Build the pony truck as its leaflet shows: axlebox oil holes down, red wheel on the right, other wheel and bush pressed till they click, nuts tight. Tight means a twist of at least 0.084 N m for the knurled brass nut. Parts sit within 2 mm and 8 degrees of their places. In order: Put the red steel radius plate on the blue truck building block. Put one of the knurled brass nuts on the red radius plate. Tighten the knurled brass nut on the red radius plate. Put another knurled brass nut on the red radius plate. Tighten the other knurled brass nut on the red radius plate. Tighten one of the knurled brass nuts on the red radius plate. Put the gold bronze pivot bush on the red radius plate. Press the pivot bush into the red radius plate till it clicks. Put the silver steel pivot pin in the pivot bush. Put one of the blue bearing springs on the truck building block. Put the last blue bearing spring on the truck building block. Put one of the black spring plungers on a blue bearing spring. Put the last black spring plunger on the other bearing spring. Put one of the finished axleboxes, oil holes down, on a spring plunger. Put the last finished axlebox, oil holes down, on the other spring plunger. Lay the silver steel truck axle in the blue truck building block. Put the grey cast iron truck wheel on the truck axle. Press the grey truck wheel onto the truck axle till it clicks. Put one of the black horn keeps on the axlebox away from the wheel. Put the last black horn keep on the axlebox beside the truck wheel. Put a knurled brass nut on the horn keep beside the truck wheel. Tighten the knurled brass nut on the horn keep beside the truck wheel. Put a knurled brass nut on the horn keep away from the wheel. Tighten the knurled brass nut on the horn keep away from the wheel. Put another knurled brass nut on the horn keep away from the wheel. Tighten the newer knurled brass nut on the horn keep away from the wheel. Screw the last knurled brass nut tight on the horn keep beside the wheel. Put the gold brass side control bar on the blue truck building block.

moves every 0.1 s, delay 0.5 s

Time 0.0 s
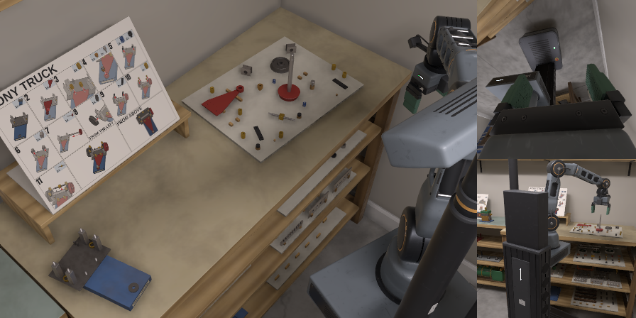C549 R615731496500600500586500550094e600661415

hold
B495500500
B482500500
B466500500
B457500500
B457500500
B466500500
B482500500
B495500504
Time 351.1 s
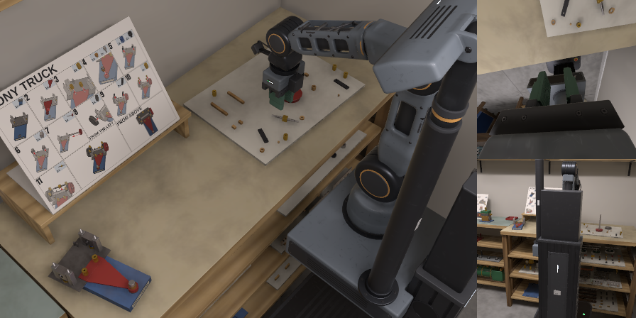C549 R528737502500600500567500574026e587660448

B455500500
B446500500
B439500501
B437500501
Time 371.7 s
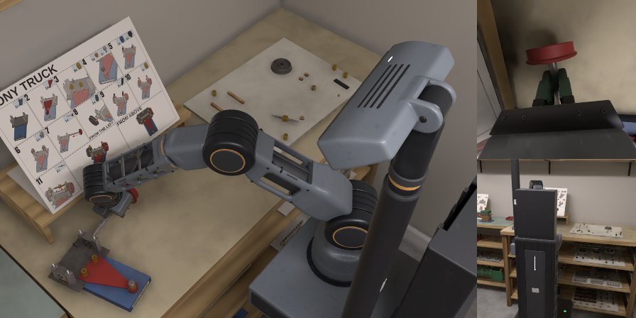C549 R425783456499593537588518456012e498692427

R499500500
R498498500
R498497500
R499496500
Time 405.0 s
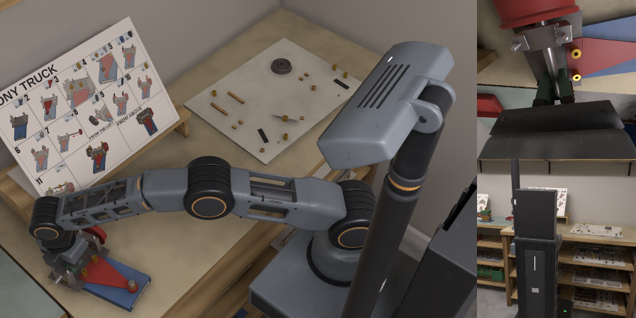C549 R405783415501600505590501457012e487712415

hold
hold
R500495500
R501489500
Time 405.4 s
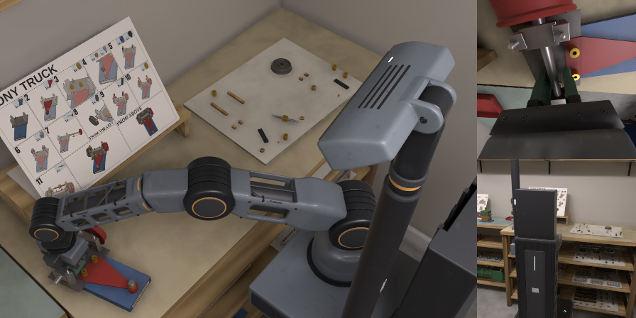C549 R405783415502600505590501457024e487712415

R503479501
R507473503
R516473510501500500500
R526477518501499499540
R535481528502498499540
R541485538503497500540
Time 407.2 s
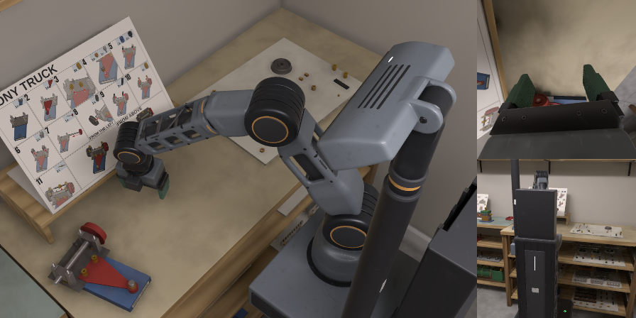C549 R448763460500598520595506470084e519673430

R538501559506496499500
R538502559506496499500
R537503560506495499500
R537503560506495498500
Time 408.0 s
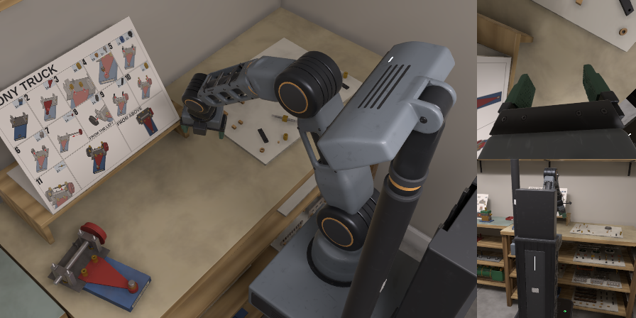C549 R481764508499594534599507484084e533669443

R535506561506495499500
R535508560506495498500
R536509560506496498500
R535510561506496498500
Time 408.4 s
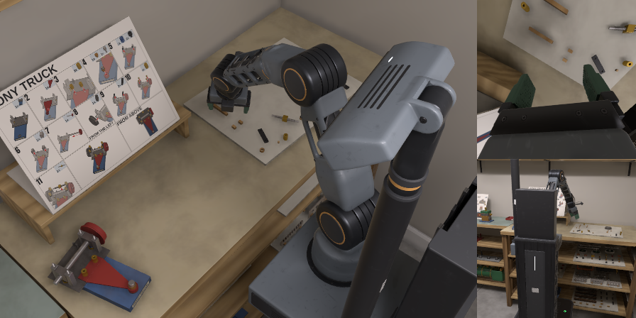C549 R497766532498591541600506492084e537672453

R534511561506496498500
R533513560506496498500
R530515556505497498500
R527517551
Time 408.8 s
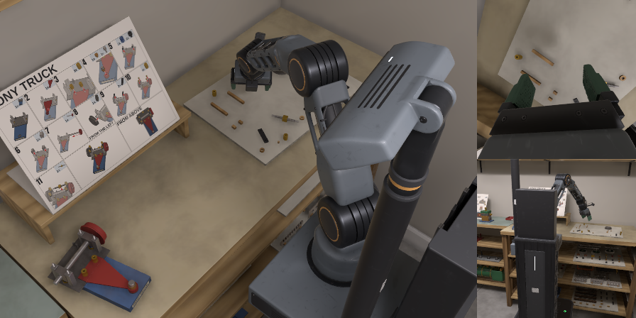C549 R512768557497588548600504500084e541679466

R521517542502499500500
R515516532
R509512521
R504508512
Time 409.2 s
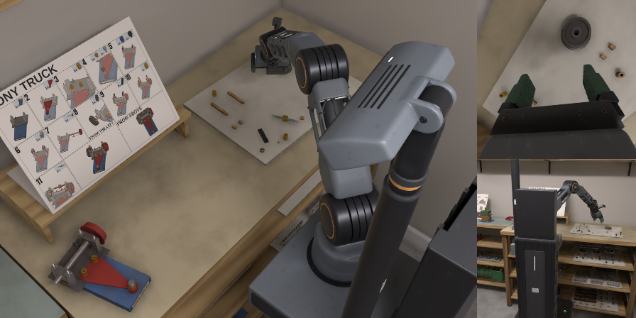C549 R527773581497584554600500506084e545693480

R502504505
hold
hold
hold
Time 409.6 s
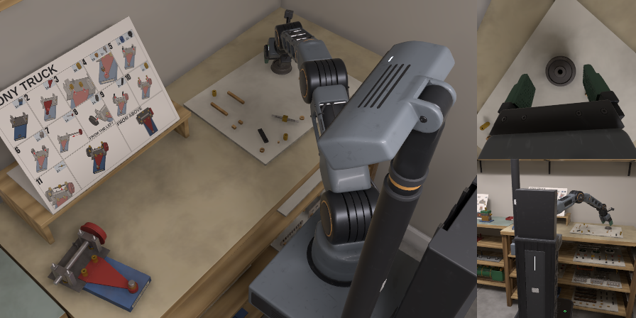C549 R537779599496583556600499507084e549711491

hold
hold
R498503501
R497507502
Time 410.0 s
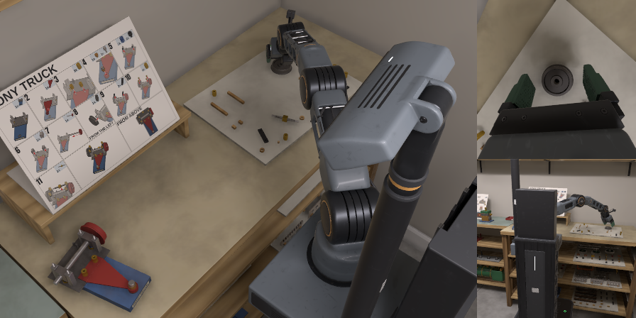C549 R538782602496582557600499507084e550717493

R497512502
R497513502
R498511501
R499507501
R500503500
hold
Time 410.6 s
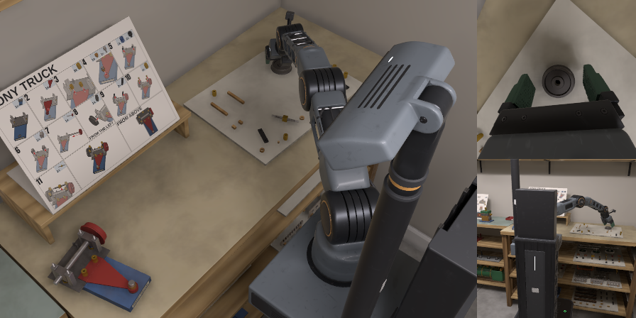C549 R537784602496582557600499507084e549718493

hold
R500500500500500500460
R500500500500500500460
R500500500500500500460
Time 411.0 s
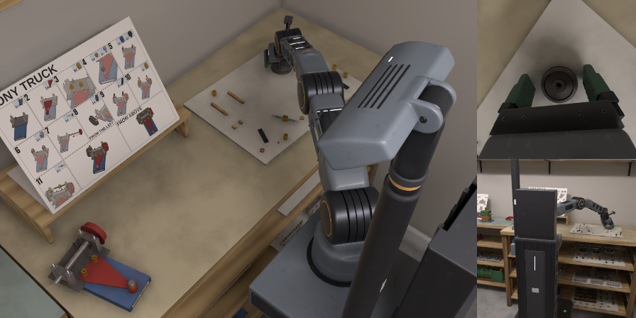C549 R536788603496582557600499507084e549722494

hold
R500500500500500500460
R500500500500500500460
R500500500500500500460
R500500500500500500490
R500500500500500500490
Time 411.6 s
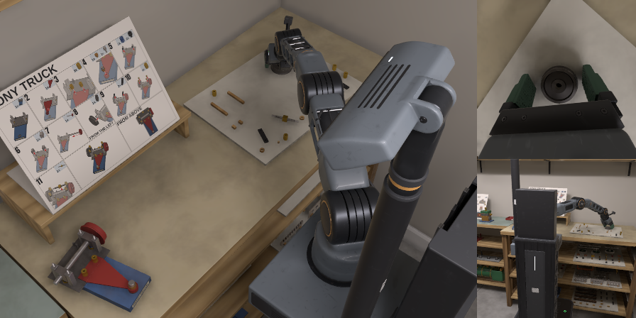C549 R536788603496582557600499507077e549722494

R500500500500500500490
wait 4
R499497499
R499493497
R497485490500499499500
R495477481499498498500
R491473466496496497500
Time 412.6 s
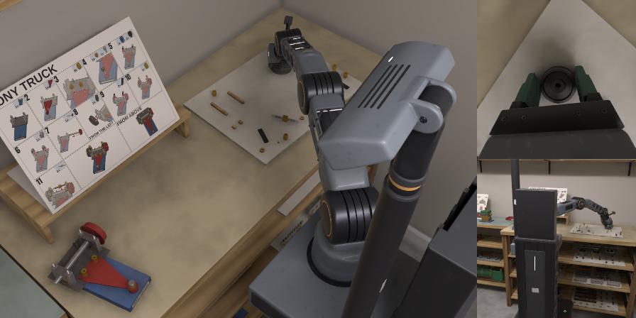C549 R536788603497582557600499507060e549722494

R488473454494494496500
R486474444492491494500
R485475439491489493500
R484477436490489493500
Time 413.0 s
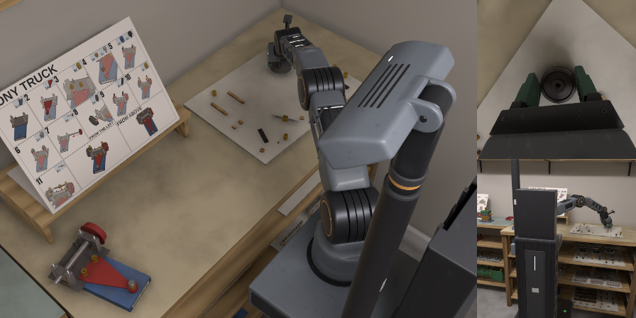C549 R536784600497582557600498508060e549718493

R483479434490489494500
R483480434490488494500
R484481434490488495500
R483481434490488495500
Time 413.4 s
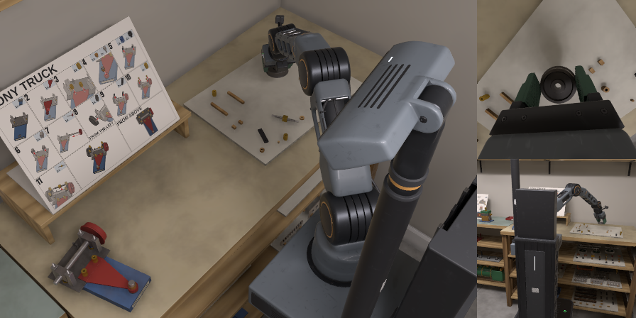C549 R530773580497587549598493519060e547696483

R483482434490488495500
R483482433490488496500
R483483433490488497500
R483483433490487497500
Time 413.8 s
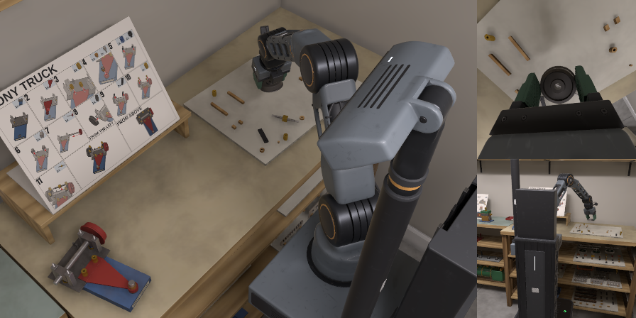C549 R523765553498593537592488536060e546678466

R482484433490487497500
R482484433490487497500
R483485433490487498500
R484486435491489498500
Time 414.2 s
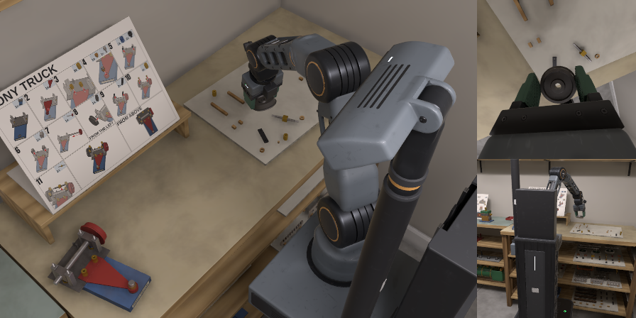C549 R516758525498597524584488553060e547668449

R484488439492491499500
R486491449494494499500
R489494459496497500500
R493497473
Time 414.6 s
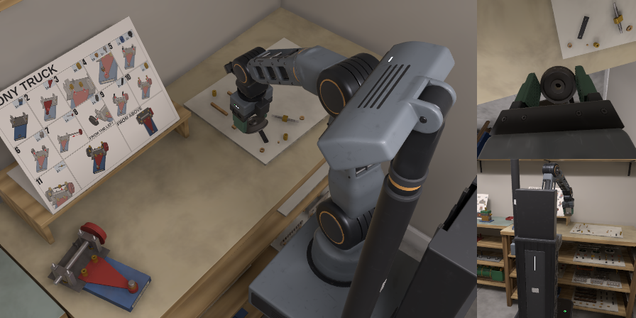C549 R508751497499599511572493569060e551662432

R496498484
hold
R499499498
hold
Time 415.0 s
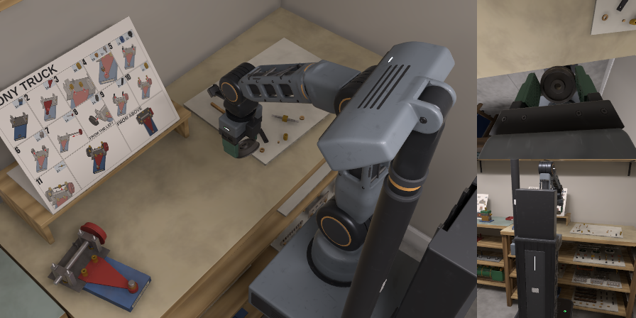C549 R502747474500600502564498577060e557660421

hold
B497500500
B487500500
B473500501
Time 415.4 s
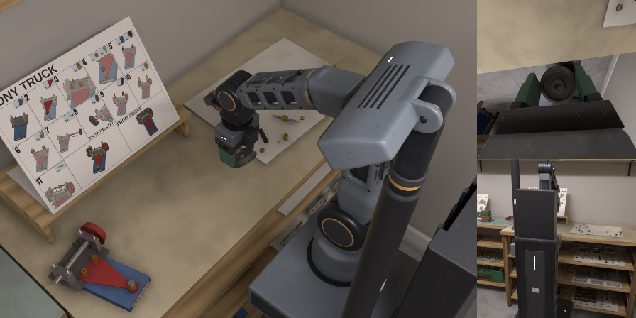C549 R501747468500600501564500577060e560660419

R502498499500499500500 B460500501
R501498499 B450500501
B442500501
B437500501
B436500501
